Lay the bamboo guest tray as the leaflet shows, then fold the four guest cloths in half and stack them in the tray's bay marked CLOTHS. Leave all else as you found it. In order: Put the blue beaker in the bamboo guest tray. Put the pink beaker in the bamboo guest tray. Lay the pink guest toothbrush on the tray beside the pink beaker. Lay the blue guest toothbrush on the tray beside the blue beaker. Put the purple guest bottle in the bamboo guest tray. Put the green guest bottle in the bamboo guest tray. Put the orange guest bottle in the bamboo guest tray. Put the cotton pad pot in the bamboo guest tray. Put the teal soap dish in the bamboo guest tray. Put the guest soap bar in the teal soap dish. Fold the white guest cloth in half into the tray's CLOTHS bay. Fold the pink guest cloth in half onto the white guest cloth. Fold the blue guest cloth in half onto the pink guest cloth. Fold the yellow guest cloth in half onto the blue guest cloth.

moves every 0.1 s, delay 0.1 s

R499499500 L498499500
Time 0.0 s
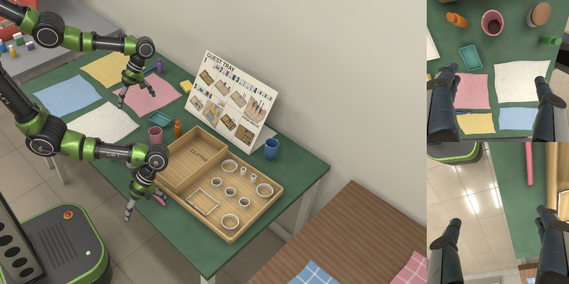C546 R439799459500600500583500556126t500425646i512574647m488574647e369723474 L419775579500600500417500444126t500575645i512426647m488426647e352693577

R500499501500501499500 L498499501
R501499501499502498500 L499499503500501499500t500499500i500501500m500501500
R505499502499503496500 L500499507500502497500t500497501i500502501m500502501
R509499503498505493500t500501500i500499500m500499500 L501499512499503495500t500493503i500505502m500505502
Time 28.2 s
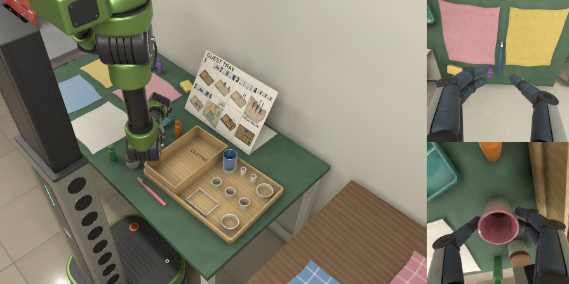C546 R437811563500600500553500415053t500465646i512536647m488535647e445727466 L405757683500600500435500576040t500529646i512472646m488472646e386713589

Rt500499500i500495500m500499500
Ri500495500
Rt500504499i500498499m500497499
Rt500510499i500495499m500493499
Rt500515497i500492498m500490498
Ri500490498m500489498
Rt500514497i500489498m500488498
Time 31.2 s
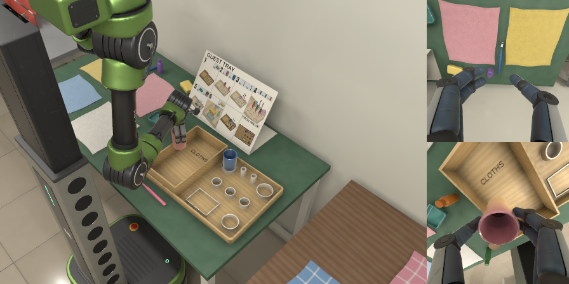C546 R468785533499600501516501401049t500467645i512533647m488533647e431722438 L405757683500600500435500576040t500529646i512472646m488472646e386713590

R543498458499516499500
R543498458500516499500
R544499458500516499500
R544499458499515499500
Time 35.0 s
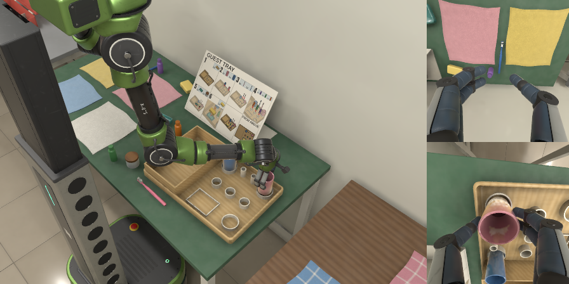C546 R548806495500600500441500419049t500467645i512533647m488533647e456726465 L406757683500600500435500576040t500529646i512472646m488472646e386713589

R499506499
R499499499
hold
hold
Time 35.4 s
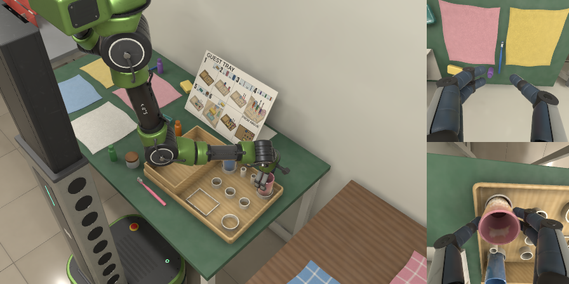C546 R549806494500600500441500419049t500467645i512533647m488533647e457726465 L405757683500600500435500576040t500529646i512472646m488472646e386713589

hold
hold
hold
hold
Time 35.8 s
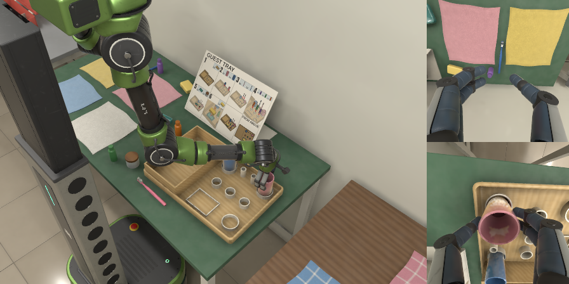C546 R549806495500600500441500419049t500467645i512533647m488533647e456726465 L406757683500600500435500576040t500529646i512472646m488472646e386713589

R499499499
R499499498
R499501498
R500503498
R500505499
R500506499
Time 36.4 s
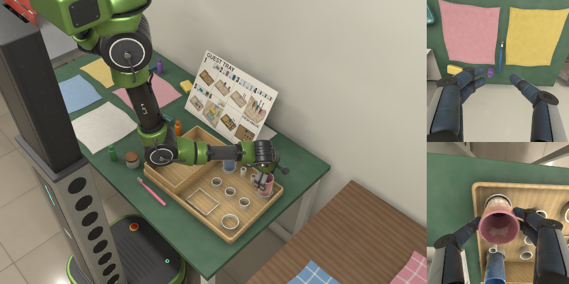C546 R549807494500600500441500419049t500467645i512533647m488533647e457726465 L406757683500600500435500576040t500529646i512472646m488472646e386713589

R500506499
R499506499
R499506499
R499505500
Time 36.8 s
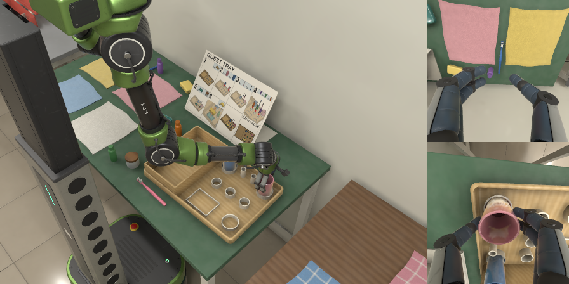C546 R549810494500600500441500419049t500467645i512533647m488533647e457726465 L406757683500600500435500576040t500529646i512472646m488472646e386713589

R499499499
hold
hold
hold
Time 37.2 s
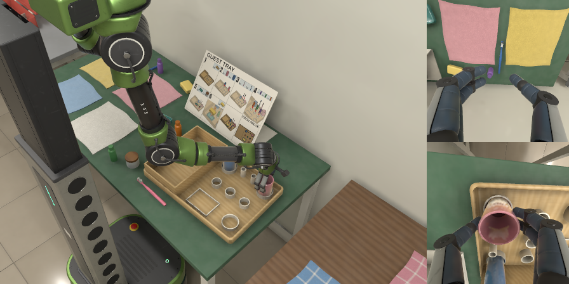C546 R549810494500600500441500419049t500467645i512533647m488533647e457726465 L405757683500600500435500576040t500529646i512472646m488472646e386713589

hold
hold
Rt500512498
Rt500506499i500495499m500494499
Rt500500499i500501500m500501500
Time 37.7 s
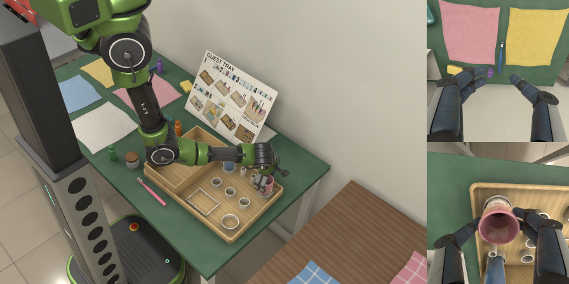C546 R549810494500600500441500419050t500466645i512533647m488533647e457726465 L406757683500600500435500576040t500529646i512472646m488472646e386713589

R500500500t500499500i500502500m500502500
Rt500498500i500503500m500503500
Rt500497500i500504500m500504500
Rt500491500i500508500m500508500
Rt500490500i500509500m500509500
hold
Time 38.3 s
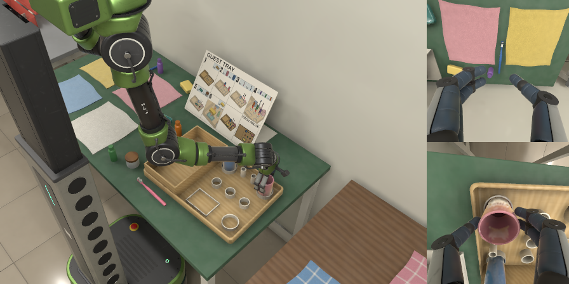C546 R549810494500600500441500419063t500460645i512540647m488540647e457726466 L406757683500600500435500576040t500529646i512472646m488472646e386713589

hold
hold
hold
R499496499
R499492499
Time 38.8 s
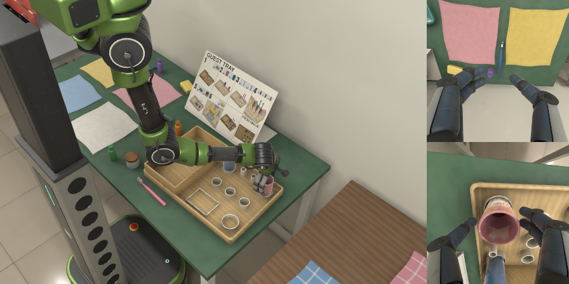C546 R549810494500600500441500419073t500454645i512544647m488545647e457726465 L406757683500600500435500576040t500529646i512472646m488472646e386713589

R499485499
R499479499
R498473500500499500500
R495469501500498500500
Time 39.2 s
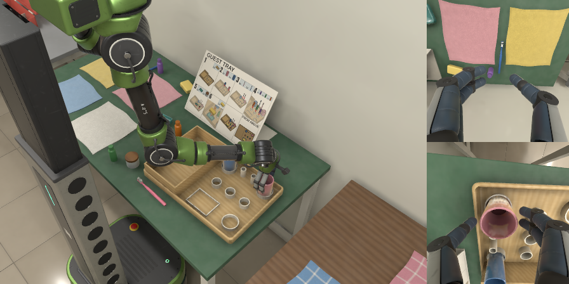C546 R548805494500600500441500419073t500454645i512545647m488545647e455726465 L406757683500600500435500576040t500529646i512472646m488472646e386713589

R490470503499495500500
R484474505499491501500t500499501i500501500
R476482508498486501500
R469489510498482502500t500499500m500501500
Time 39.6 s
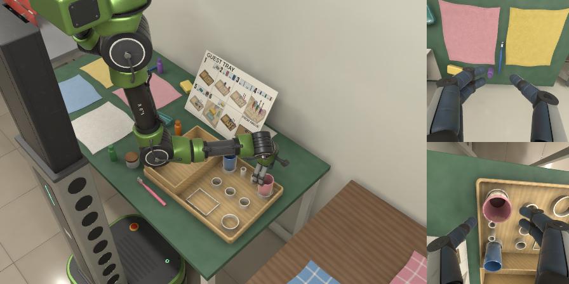C546 R545796496500600499446499416074t500454645i512545647m488545647e451727465 L406757683500600500435500576040t500529646i512472646m488472646e386713589

R463496512498478502500i500501500
R460498512498477502500
R458500512499476501500i500501500m500501500
R458499511499475501500t500499500i500501500
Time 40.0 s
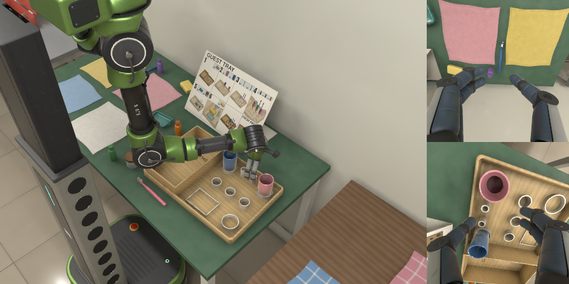C546 R534794500499600496468496405075t500453645i512545647m488545647e444727463 L406757683500600500435500576040t500529646i512472646m488472646e386713589

R458499510500475501500m500501500
R459498510500475501500i500501500m500501500
R460497509501475501500i500501500
R459497508501475501500t500499500m500501500
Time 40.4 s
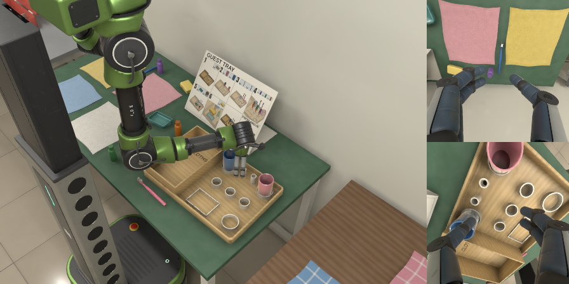C546 R520794503500600495495495400077t500452645i512546647m488546647e437727461 L405757683500600500435500576040t500529646i512472646m488472646e386713589

R459496507502475501500i500501500m500501500
R459496506502475501500i500501500
R460496505502475501500m500501500
R460495505502475501500t500499500i500501500m500501500
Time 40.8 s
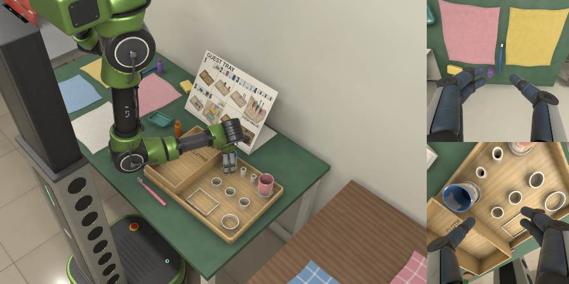C546 R507792506501600497524497403078t500452645i512547647m488547647e431726457 L405757683500600500435500576040t500529646i512472646m488472646e386713589

R460496506502475501500
R460498507502476501500m500501500
R460501508501476500500
R459503508501475500500t500499500i500501500m500501500
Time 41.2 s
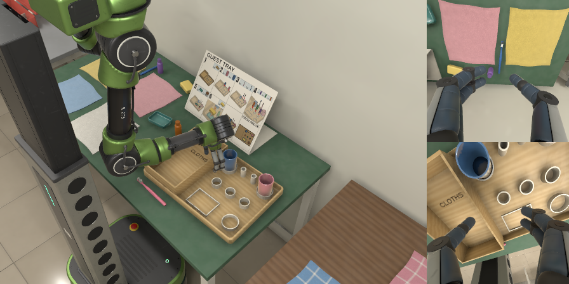C546 R494791509501600499550498413079t500451645i512547647m488548647e426724453 L405757683500600500435500576040t500529646i512472646m488472646e386713590

R459504508500475500500
R459505507500475500500
R460506506500475500500
R460506504500475500500i500501500m500501500
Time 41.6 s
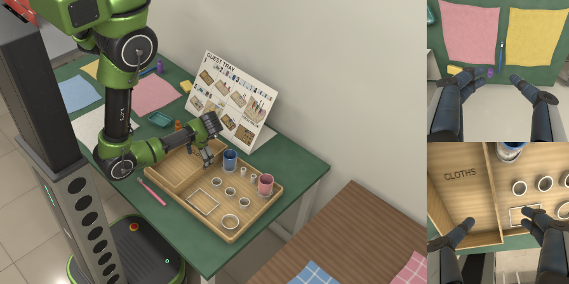C546 R481793512502600499572498431081t500450645i512548647m488548647e425723447 L405757683500600500435500576040t500529646i512472646m488472646e386713590

R460505501500475500500
R460505499500475500500
R461505496500475500500
R462505494500475500500t500499500i500501500m500501500
